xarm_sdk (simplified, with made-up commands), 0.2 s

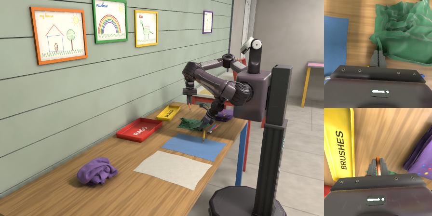R 565 -200 879, 0 0 -100, -88 -48 0, 12. L 350 72 804, 53 0 -85, 2 -100 2, 2. Base. Camera -280 1641 1486, 49 -82 -31, -86 -51 0
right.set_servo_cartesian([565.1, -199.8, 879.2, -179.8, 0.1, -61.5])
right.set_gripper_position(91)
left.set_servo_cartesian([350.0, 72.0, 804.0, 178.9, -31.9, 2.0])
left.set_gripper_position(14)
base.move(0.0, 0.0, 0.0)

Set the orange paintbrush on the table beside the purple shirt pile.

right.set_servo_cartesian([556.4, -242.4, 875.3, -180.3, 0.1, -69.5])
right.set_gripper_position(66)
left.set_servo_cartesian([349.9, 72.2, 804.1, 178.9, -31.9, 2.0])
left.set_gripper_position(0)
